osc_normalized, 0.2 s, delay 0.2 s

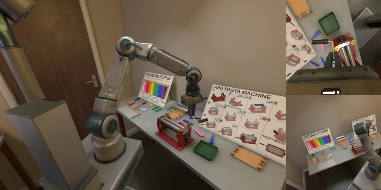R 352 -363 966, 1 2 -100, -68 73 0, 7. Base. Camera -308 -415 1371, 82 42 -38, 41 -91 -13

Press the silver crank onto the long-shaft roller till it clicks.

[0.165, 0.336, 0.031, 0.193, -0.057, 0.477, 0.99, 0.000, 0.000, 0.000]
